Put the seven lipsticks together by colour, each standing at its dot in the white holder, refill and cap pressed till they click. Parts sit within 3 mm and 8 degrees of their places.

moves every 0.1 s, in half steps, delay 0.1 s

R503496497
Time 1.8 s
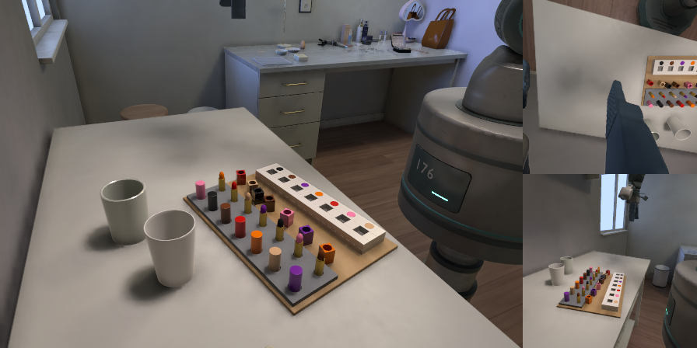C530 R487520471501600500534500406090e569425436

B495497500
B485491500
B473484500
R508496506 B469481500
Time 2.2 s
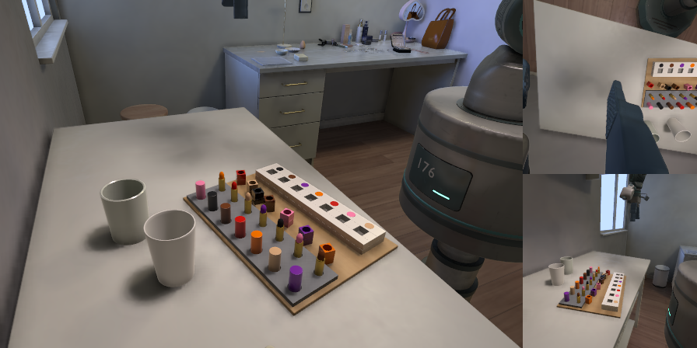C530 R491520476501600500534500406090e574425441

B474485500
B487493500
hold
hold
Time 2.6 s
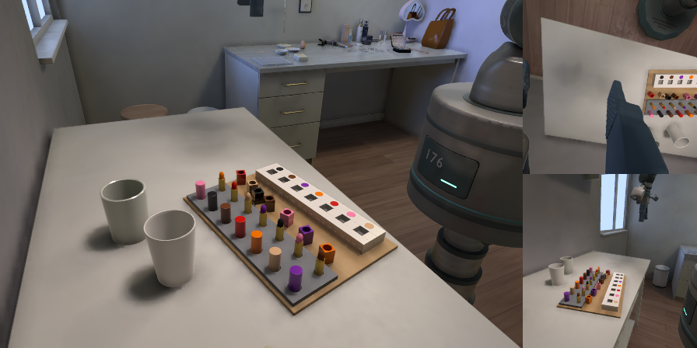C530 R496520482500600499534499406090e579425447

hold
hold
hold
hold
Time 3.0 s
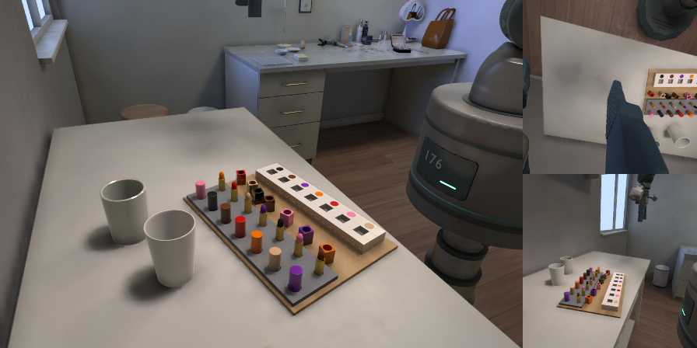C530 R496520482501600500534499406090e579425447

hold
hold
hold
R502508490500496500500
R500522476500492500460
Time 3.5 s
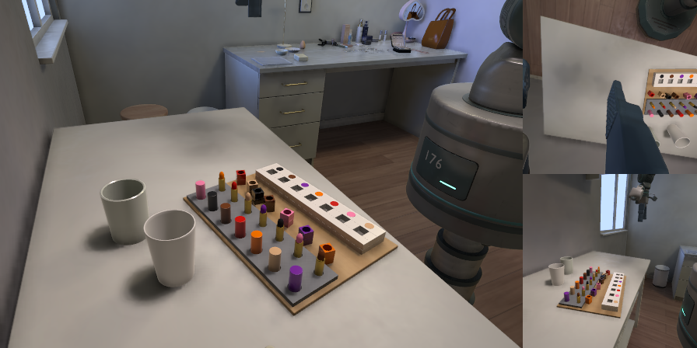C530 R496520482501600500534499406090e578425447

R495542456500486500460
R493556436500480500460
R489564420500474500460
R488566413500472503460
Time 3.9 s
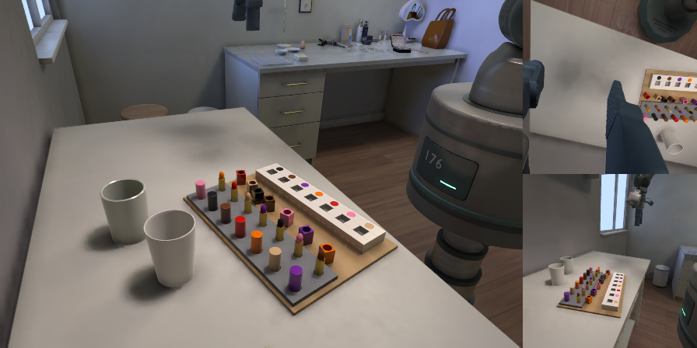C530 R494530472501600500545499411053e575426443

R487566412499470501471
R488564413499470501500
R487566412500470500500
R488566410500470500500
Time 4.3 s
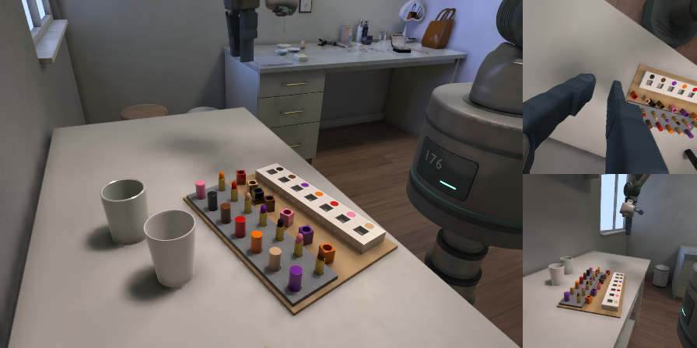C530 R491545453501600500564500423020e568430436

R488566410499470501500
R488564413499470501500
R488564413499470501500
R487566412499470501500
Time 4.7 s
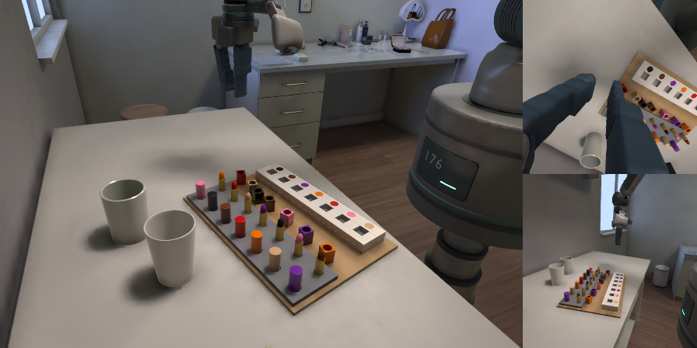C530 R488560434501600500579499439020e560436428

R487564412499472501500
R488564413499472501500
R488564419500472503500
R492562429499476501500
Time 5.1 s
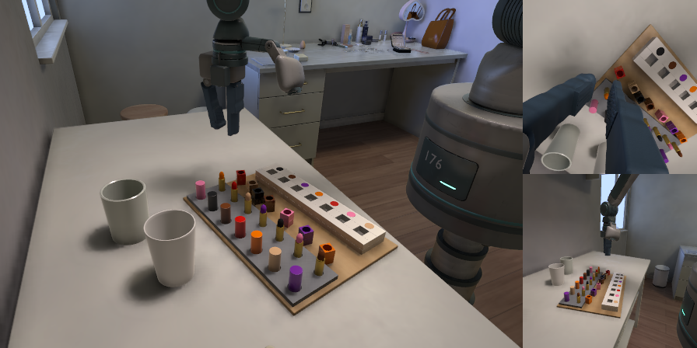C530 R485574416501600500591500458020e552445418

R494546449499484501500
R497530470499490501500
R501514486
hold
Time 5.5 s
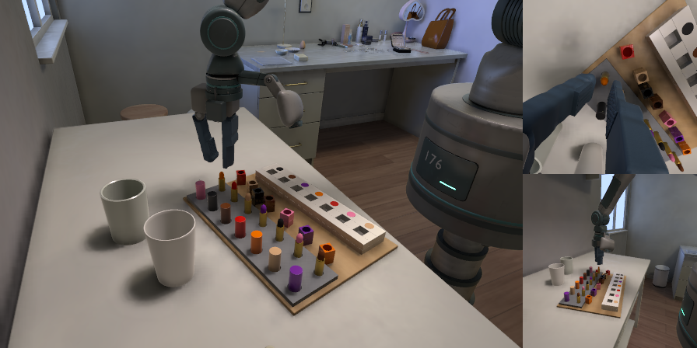C530 R484584406500600500595500468020e549450414

hold
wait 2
R503496500
R503494500
hold
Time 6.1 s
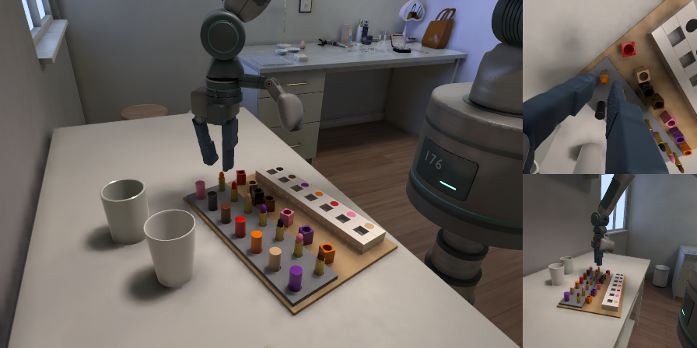C530 R484584406500600500595500468020e549450414

hold
hold
R503508503
R503520506
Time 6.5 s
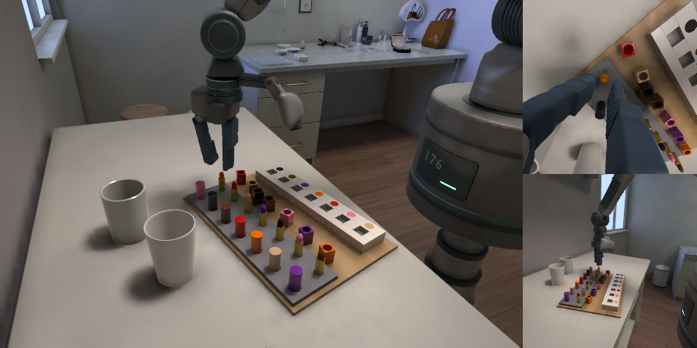C530 R484585406500600500595500468020e549451414

R501526504
R501526501
R503528500
R503532500
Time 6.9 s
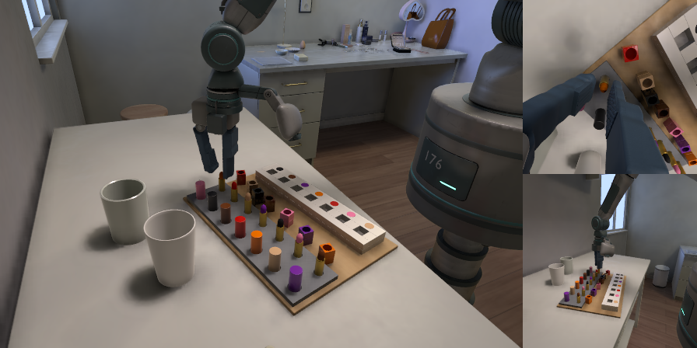C530 R484591407500600500595500468020e546455414

R500528500
R500520500
R501508499
R501500499
